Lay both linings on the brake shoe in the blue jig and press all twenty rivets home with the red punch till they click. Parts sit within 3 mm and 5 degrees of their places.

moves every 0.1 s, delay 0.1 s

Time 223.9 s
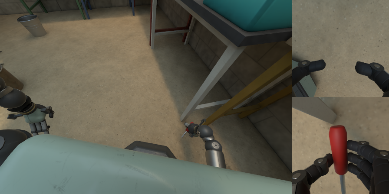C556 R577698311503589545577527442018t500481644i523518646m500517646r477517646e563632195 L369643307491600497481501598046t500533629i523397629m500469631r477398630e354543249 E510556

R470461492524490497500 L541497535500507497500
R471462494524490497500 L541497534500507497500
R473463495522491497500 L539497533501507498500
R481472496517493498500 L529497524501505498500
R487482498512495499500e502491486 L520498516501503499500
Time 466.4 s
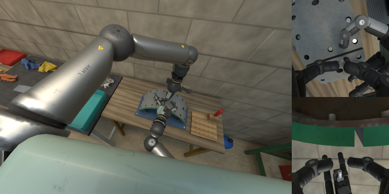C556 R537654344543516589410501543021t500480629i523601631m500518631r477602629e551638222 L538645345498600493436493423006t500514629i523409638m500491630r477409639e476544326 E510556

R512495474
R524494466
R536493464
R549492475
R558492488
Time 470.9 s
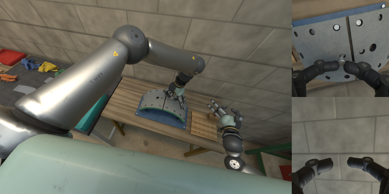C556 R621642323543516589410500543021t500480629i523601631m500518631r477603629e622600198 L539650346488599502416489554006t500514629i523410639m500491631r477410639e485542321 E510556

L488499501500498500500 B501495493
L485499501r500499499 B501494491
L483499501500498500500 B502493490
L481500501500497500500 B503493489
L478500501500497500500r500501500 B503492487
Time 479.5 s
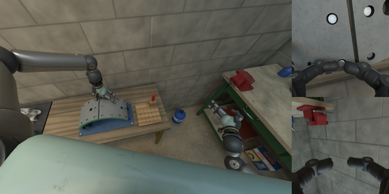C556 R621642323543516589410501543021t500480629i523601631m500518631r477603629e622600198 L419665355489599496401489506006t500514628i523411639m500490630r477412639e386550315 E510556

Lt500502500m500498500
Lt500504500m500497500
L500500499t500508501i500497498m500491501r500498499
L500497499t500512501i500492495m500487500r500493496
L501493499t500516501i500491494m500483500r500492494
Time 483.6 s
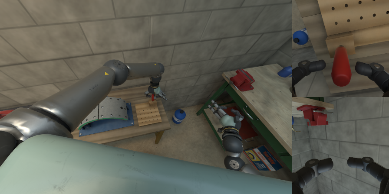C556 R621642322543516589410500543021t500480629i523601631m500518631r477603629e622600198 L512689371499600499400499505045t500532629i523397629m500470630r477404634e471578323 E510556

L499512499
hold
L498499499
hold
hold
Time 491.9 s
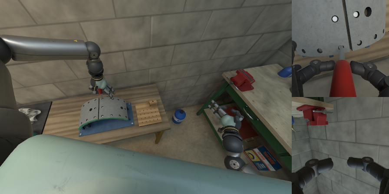C556 R621642322543516589410501543021t500480629i523601631m500518631r477603629e622600198 L422647355481598495402481506020t500522630i523421645m500485631r477422645e389541316 E510556

L500499499
L500501500
L499506500500500499500
L499511500
L498512499
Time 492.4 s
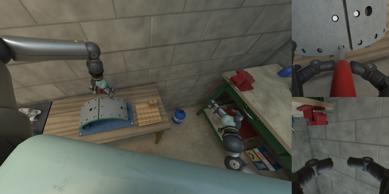C556 R621642323543516589410501543021t500480629i523601631m500518631r477603629e622600198 L422649355481598496402482506020t500522630i523421645m500485631r477422645e388543317 E510556

L498511498
L497512497
L496516497
L495516497500500499500
L495513497
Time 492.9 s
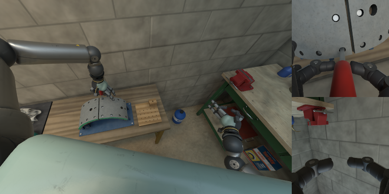C556 R621642323543516589410500543021t500480629i523601631m500518631r477603629e621601200 L421653357481598497402481506019t500523629i523421645m500486630r477422645e388545318 E510556

L496505499
L498496500
L500490499e500492499
L500485498500500499500
L492486495502500494500
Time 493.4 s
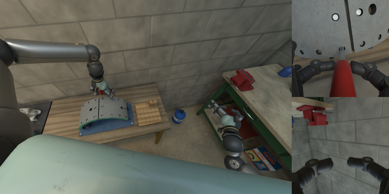C556 R621642322543516589410501543021t500480629i523601631m500518631r477603629e623600198 L423650355482598496402483506020t500523630i523421645m500485631r477422645e388542315 E510556

L480491493503500488500
L466496491504500481500
L459498491505500478500
L464499492504500481500
L476499495503500486500
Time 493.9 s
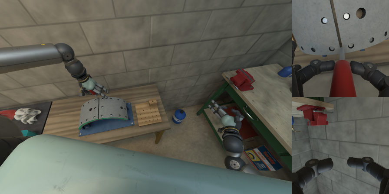C556 R621642323542516589410501543021t500480629i523601631m500518631r477603629e623600198 L408647352510599502401510505020t500523630i523421645m500485631r477422645e365547291 E510556

L491499498502500493500
L499499499
hold
hold
hold
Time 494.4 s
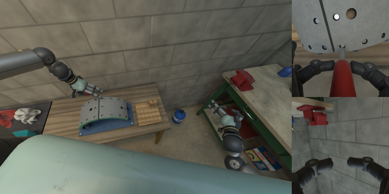C556 R621642323543516589410501543021t500480629i523601631m500518631r477603629e622600198 L404647352519598504402519506020t500523630i523421645m500485631r477422645e362548286 E510556

hold
L500506499
L502512499499500500500
L502514499
L503512500
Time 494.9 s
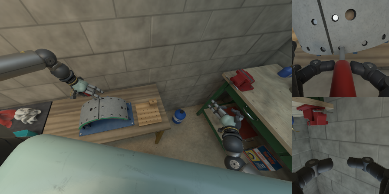C556 R621642323543516589410501543021t500480629i523601631m500518631r477603629e623600199 L404651352520598503402519505020t500523630i523421645m500485631r477422645e364549289 E510556

L503513498
L503518497
L502518497
L501516498499501499500
L499508498
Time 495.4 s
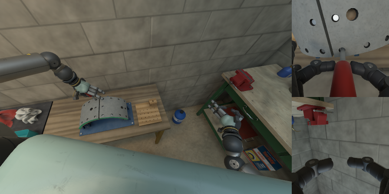C556 R621642324543516589410500543021t500480629i523601631m500518631r477603629e622601201 L405652354519598505402519506019t500523629i523421645m500486630r477422645e364550292 E510556

L498499498
L498492499
L496488498
L489490495501500496500
L480496492502500492500
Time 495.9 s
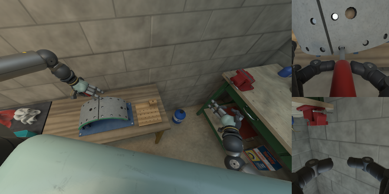C556 R621642323543516589410501543021t500480629i523601631m500518631r477603629e623600198 L403649352520598503402520506020t500523630i523421645m500485631r477422645e362549285 E510556

L468503491503500488500
L463507492504500486500
L468508493503500488500
L479506495502500492500
L490503497501500496500
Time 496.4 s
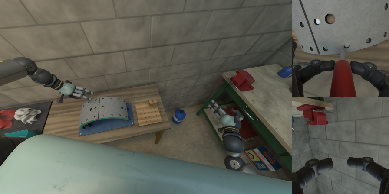C556 R621642323543516589410501543021t500480629i523601631m500518631r477603629e623600199 L388652349540591508409540507020t500523630i523421645m500485631r477422645e358553275 E510556

hold
hold
hold
hold
hold
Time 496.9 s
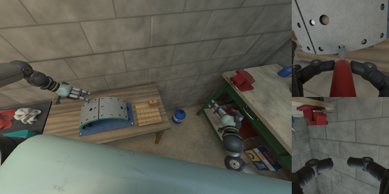C556 R621642323543516589410501543021t500480629i523601631m500518631r477603629e623600199 L386652348542590508410542508020t500523630i523421645m500485631r477422645e358553275 E510556

L501499500
L502499500
hold
hold
L501498498
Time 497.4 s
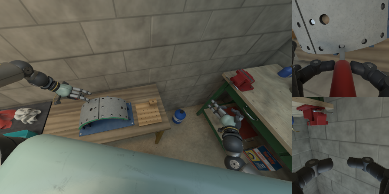C556 R621642323543516589410501543021t500480629i523601631m500518631r477603629e623600198 L387652348542590508409542508020t500523630i523421645m500485631r477422645e358553275 E510556

hold
L502501499
L504506499
L506510499
L506510500
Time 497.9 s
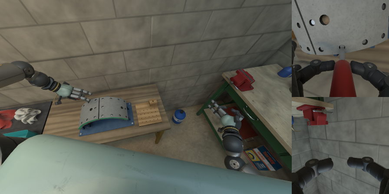C556 R621642323543516589410501543021t500480629i523601631m500518631r477603629e623600199 L388654348542590508409542508020t500523630i523421645m500485631r477422645e358553276 E510556

L506511499
L506514499
L507516498499500500500
hold
L505511499
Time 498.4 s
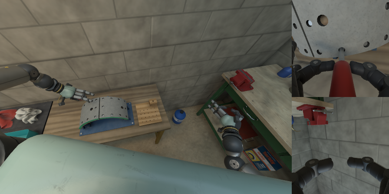C556 R621642324543516589410500543021t500480629i523601631m500518631r477603629e622601201 L389657350542590509409542507019t500522629i523421645m500485631r477422645e359554280 E510556

L501502499
L499495498
L497489498
L502485493500500501500
L514485485499500505500
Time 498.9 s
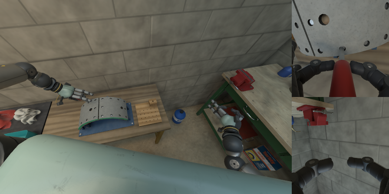C556 R621642323543516589410501543021t500480629i523601631m500518631r477603629e623600198 L388654348542590507409542507020t500522630i523421645m500485631r477422645e358553274 E510556

L530487479498500510500
L542487475497500513500
L542488476497500513500
L532492481498500511500
L520496488498500507500
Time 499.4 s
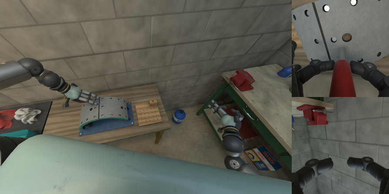C556 R621642323543516589410501543021t500480629i523601631m500518631r477603629e622600199 L404648338524597504403523506020t500522630i523421645m500485631r477422645e357552274 E510556

L508498494
hold
hold
hold
L500505499
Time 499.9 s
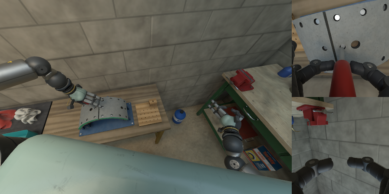C556 R621642323543516589410501543021t500480629i523601631m500518631r477603629e623600199 L408647335520598503402520505020t500522630i523421645m500485631r477422645e358552275 E510556

L501511499
L502512500
L502511499501500500500
L503512498
L503517497
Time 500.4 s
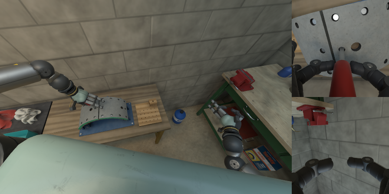C556 R621642323543516589410501543021t500480629i523601631m500518631r477603629e622600199 L408652336520598504402520506019t500522630i523421645m500485631r477422645e358553276 E510556

L502518498
L501516498
L499508499
L498499499
L497492499
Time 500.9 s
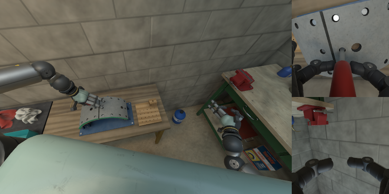C556 R621642323543516589410500543021t500480629i523601631m500518631r477603629e622601200 L408651336519598504402519506019t500522630i523421645m500485631r477422645e358553277 E510556

L498487497
L501487488
L504492478
L506495470
L507497465
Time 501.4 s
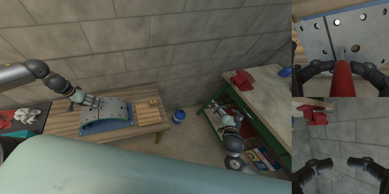C556 R621642323543516589410501543021t500480629i523601631m500518631r477603629e623600199 L409647330520598504402520506019t500522630i523421645m500485631r477422645e356553268 E510556

L506499470
L505501480
L503501490
L501500496
hold
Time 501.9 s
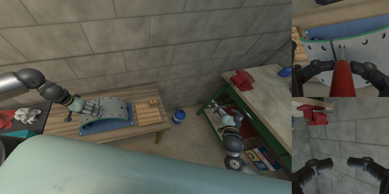C556 R621642323543516589410501543021t500480629i523601631m500518631r477603629e623600199 L411647319520598504402520506019t500522630i523421645m500485631r477422645e355554262 E510556

hold
L501504499
L501509499
L502511499
L502511500
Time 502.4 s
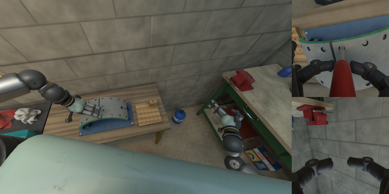C556 R621642323543516589410501543021t500480629i523601631m500518631r477603629e623600199 L411650319520598504402520506019t500522630i523421645m500485631r477422645e355554263 E510556

L503513499
L503517498
L502517498
L501516498
L500508499
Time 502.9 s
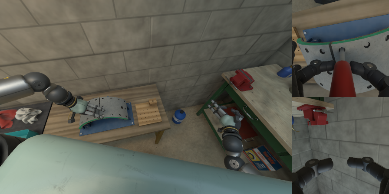C556 R621642324543516589410500543021t500480629i523601631m500518631r477603629e622601201 L411652321519598505402519506019t500522629i523421645m500486630r477422645e354554266 E510556

L498499499
L497492499
L496487499
L489490495501500496500
L480497493502500492500e497505467
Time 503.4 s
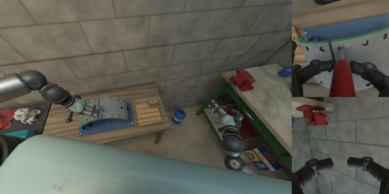C556 R621642323543516589410501543021t500480629i523601631m500518631r477603629e623600198 L410648319520598504402520506019t500522630i523421645m500485631r477422645e354554259 E510556

L469504492503500488500e498510458
L464507492504500486500e499506461
L469508493503500488500e500503475
L478507495502500492500
L490503498501500496500
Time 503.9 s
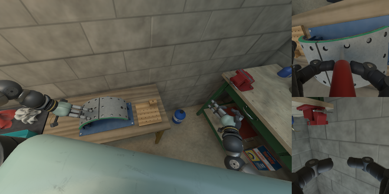C556 R621642323543516589410501543021t500480629i523601631m500518631r477603629e623601199 L395652316540591508409540507019t500522630i523421645m500485631r477422645e354557243 E510556

hold
hold
hold
L503504499
L505509499
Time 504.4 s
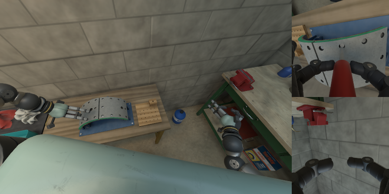C556 R621642323543516589410501543021t500480629i523601631m500518631r477603629e622601199 L393652315542590508409542507019t500522630i523421645m500485631r477422645e354557243 E510556

L506511499
L506511499
L506512499
L508516498
L507516498
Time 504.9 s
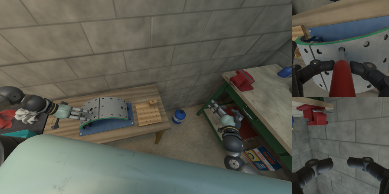C556 R621642323543516589410501543021t500480629i523601631m500518631r477603629e622601200 L396657316542590509409541507019t500522629i523421645m500485631r477422645e354557247 E510556

L507514499
L504506499
L500498499
L497492499
L494488498500500499500e501503491
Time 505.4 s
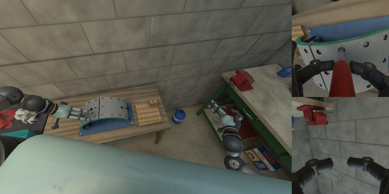C556 R621642323543516589410501543021t500480629i523601631m500518631r477603629e623601199 L395656315542590508409541507019t500522630i523421645m500485631r477422645e354556244 E510556

L487494495501500496500
L480504493502500492500
L472513492503500488500
L467517494503500486500
L471516495503500489500
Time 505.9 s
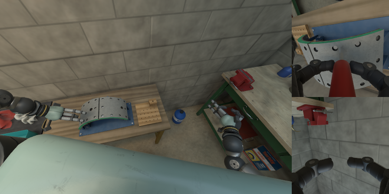C556 R621642323543516589410501543021t500480629i523601631m500518631r477603629e623601199 L385657313554583511416554508019t500522630i523421645m500485631r477422645e354557244 E510556

L481511496502500493500
L492505497501500496500
L499500498
hold
hold
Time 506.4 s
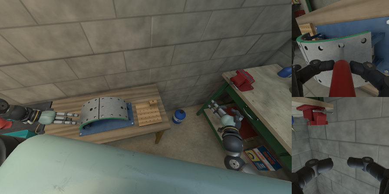C556 R621642323543516589410501543021t500480629i523601631m500518631r477603629e623601199 L378662312563577513422562510019t500522630i523421645m500485631r477422645e354557247 E510556

L504504498
L508509499500500501500
L509510499e499498506
L509509500e500497507
L510510499e500497508
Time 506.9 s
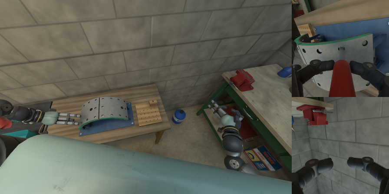C556 R621642323543516589410501543021t500480629i523601631m500518631r477603629e623600199 L381665312562577513422561510019t500522630i523421645m500485631r477422645e354556249 E510556

L513513499e501495511
L513512499
L513510499
L508503500
L502496499
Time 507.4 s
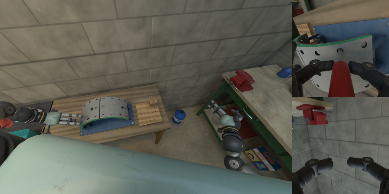C556 R622642324543516589410501543021t500480629i523601631m500518631r477603629e623601200 L381666313562577514422561510018t500520629i523421645m500484631r477422645e354555251 E510556

L498492499
L493490498500500499500
L486498496501500496500
L482508495502500493500
L484512496501500493500
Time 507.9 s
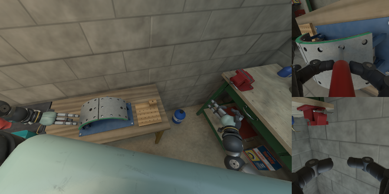C556 R621642323543516589410500543021t500480629i523601631m500518631r477603629e622601199 L376664311565575513424564510019t500521629i523421645m500484632r477422645e353555252 E510556

L488511497501500494500
L491509497501499495500
L490509497502499496500
L489509498502499496500
L490508496501500496500
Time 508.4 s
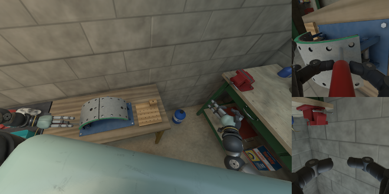C556 R621642323543516589410501543021t500480629i523601631m500518631r477603629e623601199 L370670310573567516431572511019t500521629i523421645m500484632r477422645e355557261 E510556

L490505498501501498500
L493503501
L498503501501500499500
L503504495501500497500
L504503493501500496500
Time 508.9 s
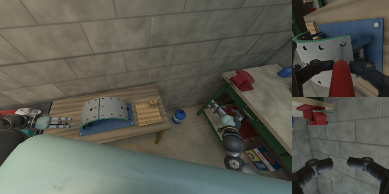C556 R621642323543516589410501543021t500480629i523601631m500518631r477603629e623601199 L366673310575564516434574512019t500521629i523421645m500484632r477422645e357562270 E510556

L502502496501500497500
L499503497501500498500
L498503496500500498500
L499503494e503520497
L500501495500499499500e502513497
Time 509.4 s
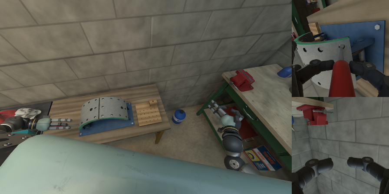C556 R621642323543516589410501543021t500480629i523601631m500518631r477603629e623601199 L366675309578560516438577513019t500521629i523421645m500484632r477422645e359572269 E510556

hold
hold
hold
L503500502500500501500
L505502504500501502500
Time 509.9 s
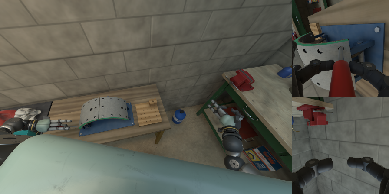C556 R621642323543516589410501543021t500480629i523601631m500518631r477603629e623601199 L366675309579560516438578512019t500521629i523421645m500484632r477422645e359572269 E510556

L505502504
L504502501
L506503499
L509505500
L512506501
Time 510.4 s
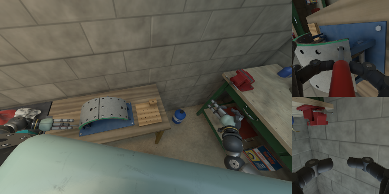C556 R621642323543516589410501543021t500480629i523601631m500518631r477603629e623601199 L369677310578561516437577513019t500521629i523421645m500484632r477422645e359571272 E510556

L516508501
L517509501
L514507501
L507503501
L499498500
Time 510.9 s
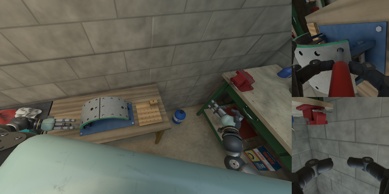C556 R622642323543516589410501543021t500480629i523601631m500518631r477603629e624601199 L370678311577561517437576513018t500520629i523421645m500484632r477422645e360570273 E510556

L494494498
L490492499
L489493505
L491496514
L492498525
